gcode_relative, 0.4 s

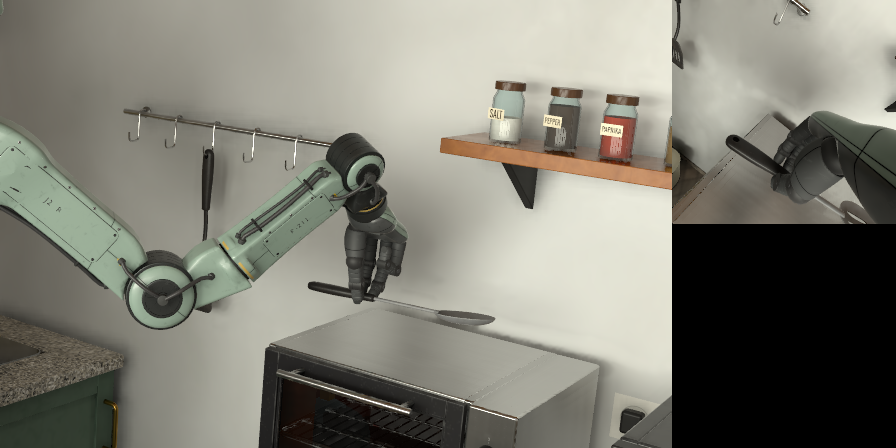R 440 549 86, -4 2 -100, -9 100 2, 14, tips 19 37 149, 30 70 150, 8 69 149, -14 52 68. Camera 1344 -975 551, -53 83 -20, 83 55 8

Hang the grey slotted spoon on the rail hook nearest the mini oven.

G91 G1 X-35.3 Y22.1 Z46.5 A2.9 B1.2 C-14.7 S0.0
